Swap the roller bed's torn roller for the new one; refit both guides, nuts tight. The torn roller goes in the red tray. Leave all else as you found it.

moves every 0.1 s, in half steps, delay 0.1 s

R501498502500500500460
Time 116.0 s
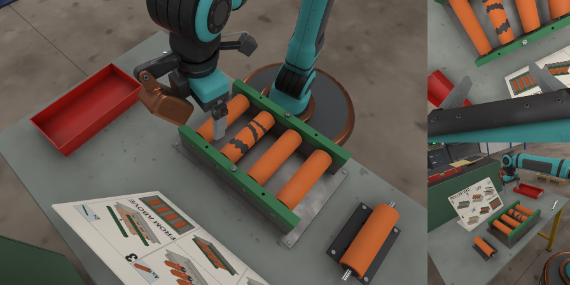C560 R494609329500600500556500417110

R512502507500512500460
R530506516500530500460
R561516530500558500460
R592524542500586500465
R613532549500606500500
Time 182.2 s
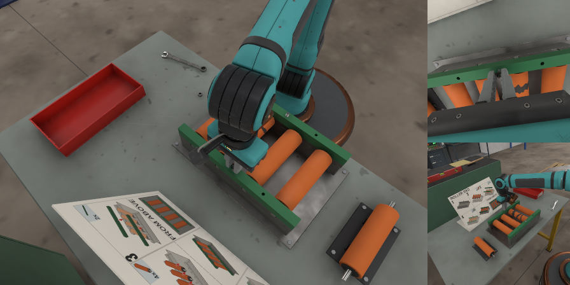C560 R511639315500600500425500566012

R487456529500540500500
R470450561500576500500
R453462590500606500500
R441480611500626500500
R437492622500634500500
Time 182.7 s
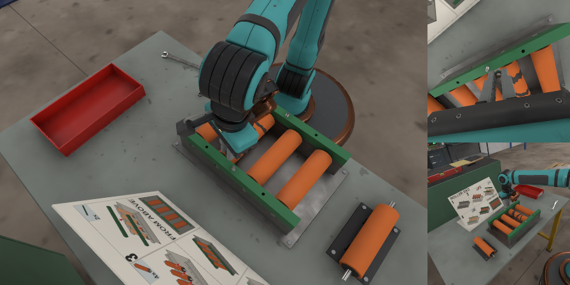C560 R507632323500600500454500589012

R438496624500636500500
R438498624500638500500
R436496625501636502500
R435498623501636502500
R435498623501636502500
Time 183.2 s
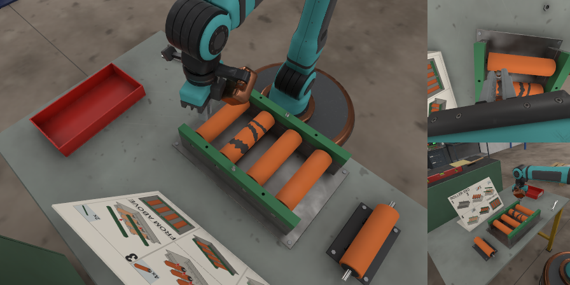C560 R493632348500600499549500587012

R439504621500638500500
R444528609500638500500
R453560594500636500500
R466596568503636501500
R478618542503634501500
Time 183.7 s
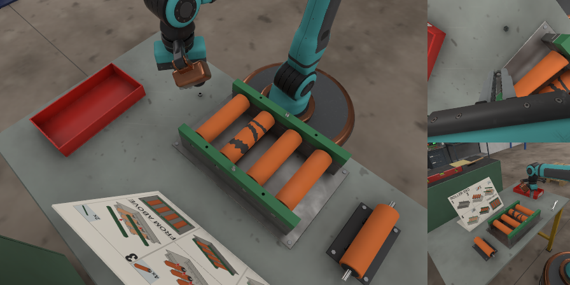C560 R480636372500600499600500504012

R492620520503614501500
R497610508501584502500
R501584502498550501500
R503560501
R503534501
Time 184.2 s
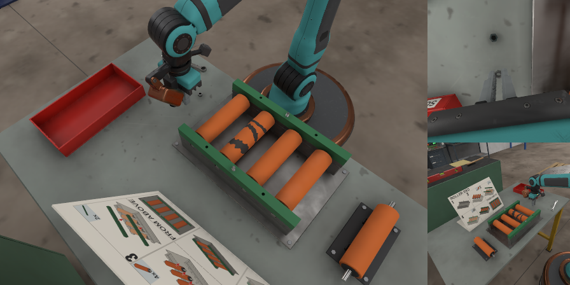C560 R477659378500600500575500434012

hold
hold
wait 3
R502498499
hold
hold
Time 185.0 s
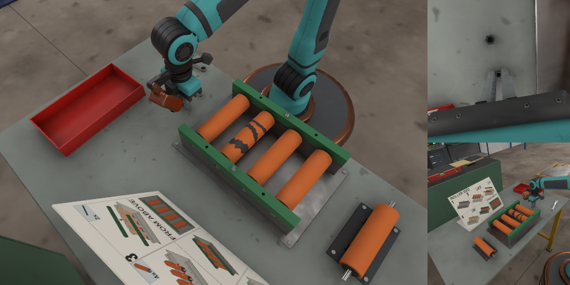C560 R478664377500600499573500432012

hold
R503498501500500500524
hold
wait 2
R500496500
R500466500
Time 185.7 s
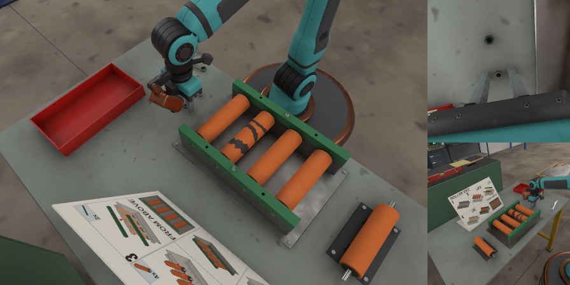C560 R478664377500600499573500432036

R500428500500502500500
R505384497500520500500
R509360491500544500500
R519360466500566500500
R533374439500578500500
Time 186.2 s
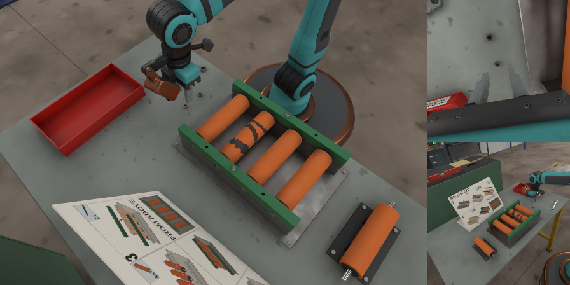C560 R478648377500600499566500425036

R551414404500582500500
R566452381502582499500
R574484364502582499500
R576496358499582498500
R577498358497582499500
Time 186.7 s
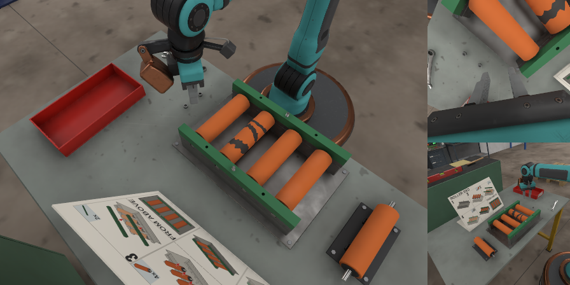C560 R488631358500600500514501401036

R578500359497580499500
R578502359499580498500
R576506360499580498500
R566526379499574498500
R551554404498562501500
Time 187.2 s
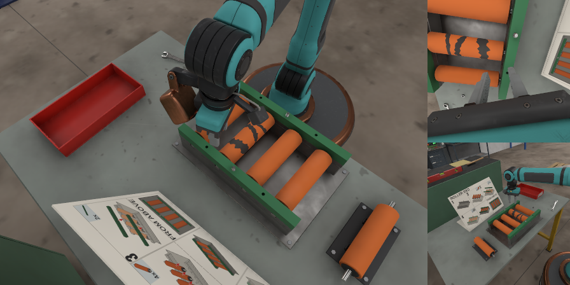C560 R504631328500600500456500410036

R532570442497542499500
R515570472497522499500
R506548495
R503524501
R502506504500500500500
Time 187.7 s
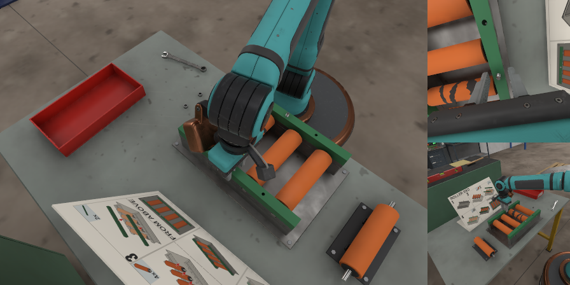C560 R511643315500600500431500427036

R501498502
hold
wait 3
R500498504
hold
hold
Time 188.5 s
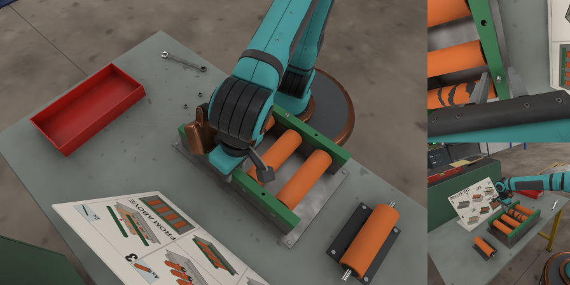C560 R511644315500600500431500427036

hold
R499496503500500500464
hold
hold
hold
R501496502
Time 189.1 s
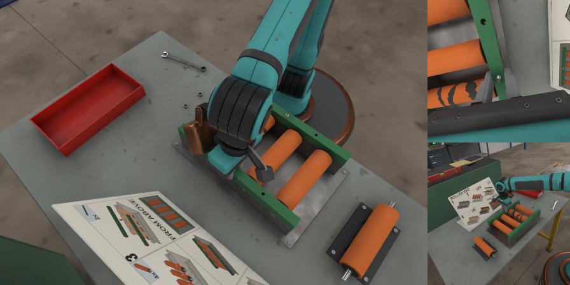C560 R511644315500600500432500427022

R502480504
R502458504
R502436504
R499426503
R478428500
R453436499
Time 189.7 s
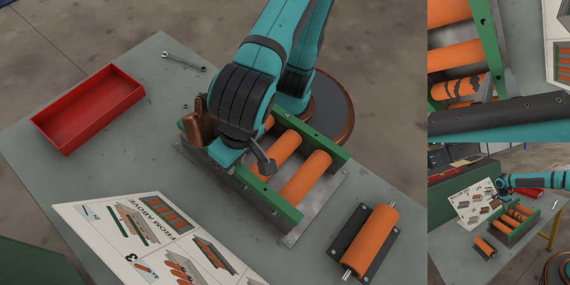C560 R511636315500600500431500427022

R438456497
R441476498
R441510498
R437544498
R446586499
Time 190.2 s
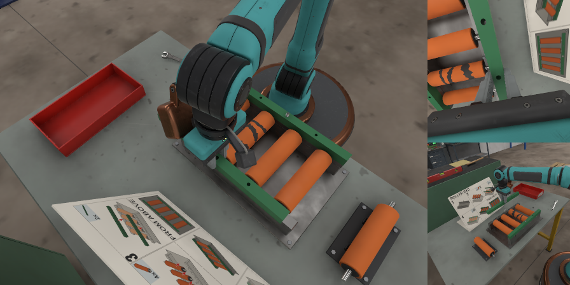C560 R500629314500600500432500427022

R467618501
R488630503
R499622503
R502594504
R502566504
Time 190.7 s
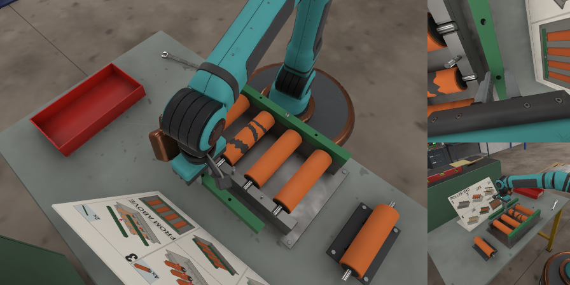C560 R493652314500600500432500427022

R502536504
hold
hold
hold
R501498502500500500514
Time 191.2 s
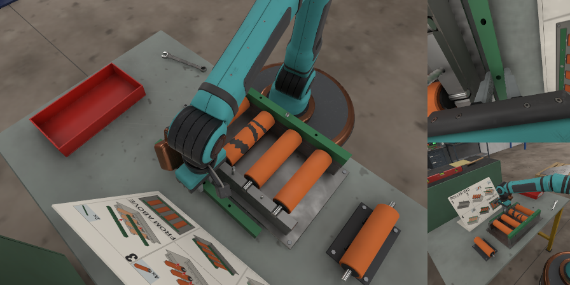C560 R493661314500600500431500427022

hold
hold
hold
R499494503
R499466503
R499430503
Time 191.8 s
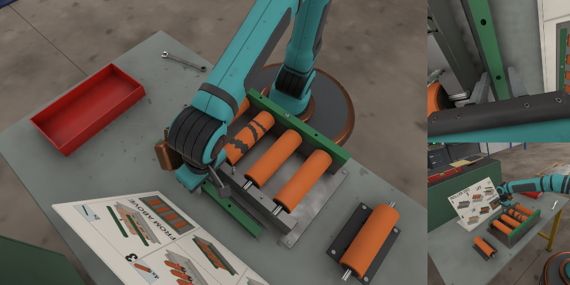C560 R493661314500600500431500427036

R501390502
R504366503
R525368519
R552386539
R585422565
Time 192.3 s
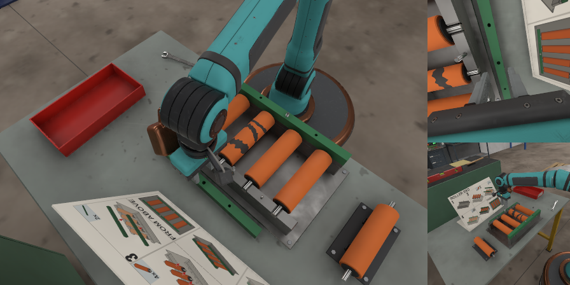C560 R494641314500600500431500427036

R606458580
R616484588
R622496590
R623498592
R623498592
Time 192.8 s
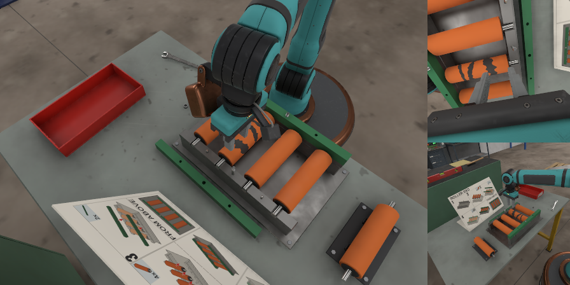C560 R515631329499600500431500427036

R623500592
R622504590
R604528576
R579554557
R545570534
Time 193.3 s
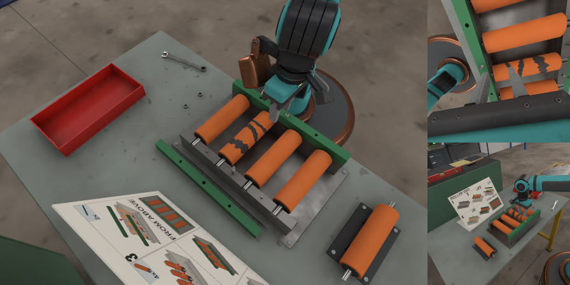C560 R540632348499600500431499427036

R521566516
R508544507
R504522503
hold
hold
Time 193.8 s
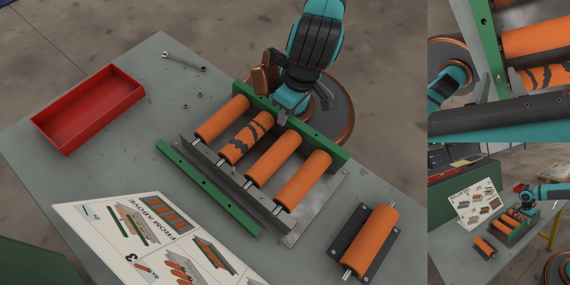C560 R546644352500600500431500427036

hold
R501498502500500500464
hold
hold
hold
R501490502
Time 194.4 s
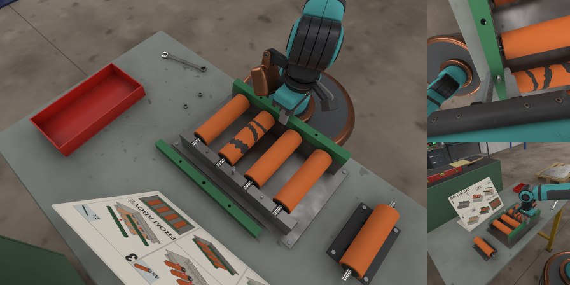C560 R546644352500600500431500427022

R501468502
R501446502
R500430500
R487426491
R457432467
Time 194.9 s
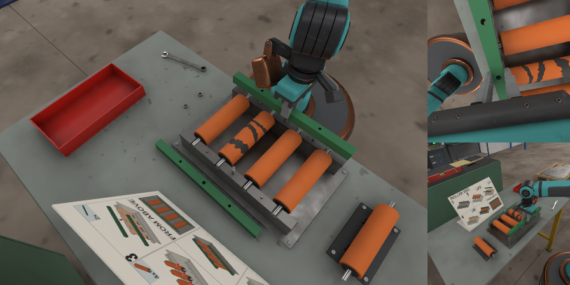C560 R546636352500600500431500427022

R423446442
R394468420
R380484409
R376494405
R373496404
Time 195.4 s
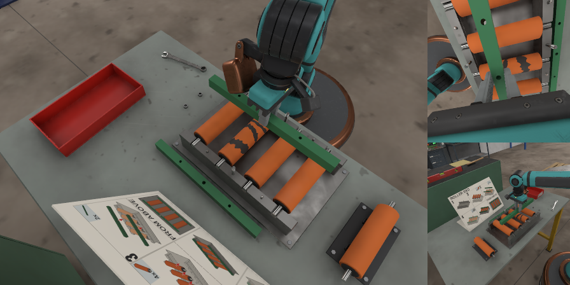C560 R528628338501600501432501427022

R373498404
R373498404
R374498406
R377506407
R382526413
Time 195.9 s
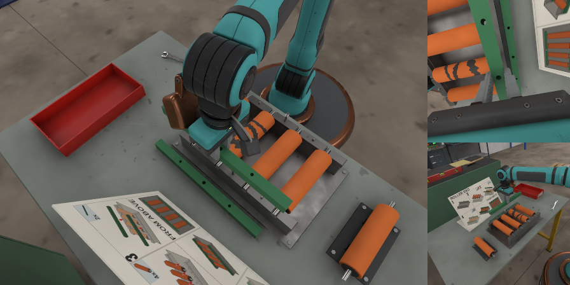C560 R501628317500600501432501427022

R402558428
R438600455
R472626480
R494632496
R501616502
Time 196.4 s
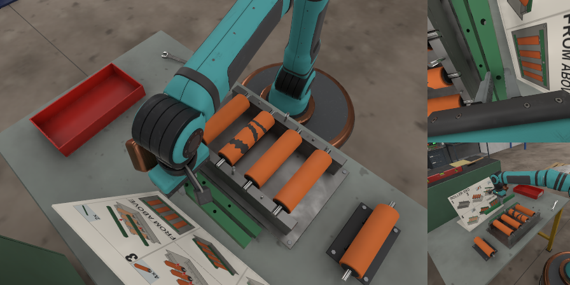C560 R485645305500600501432501427022

R501588502498500501500
R502556504
R502524504
hold
hold
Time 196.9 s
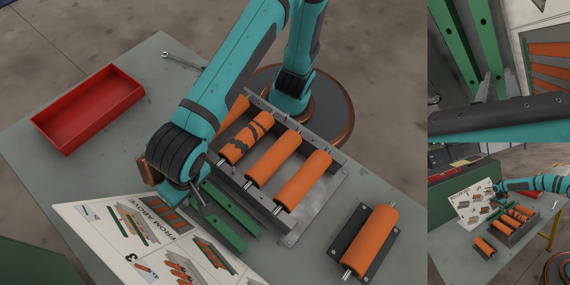C560 R485661305500600500432500427022

R501498502500500500514
hold
hold
hold
R502494504
R502466504
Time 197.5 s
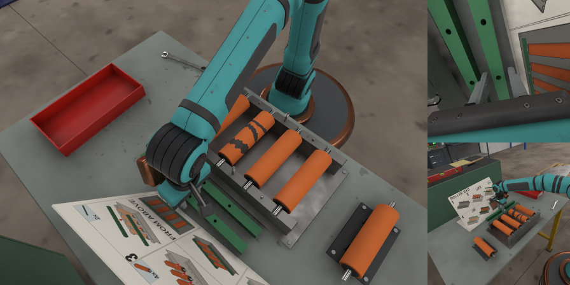C560 R485661305500600500432500427036

R501428502
R501386502500498500500
R503362505500492500500
R521370525500462500500
R550392551500426500500
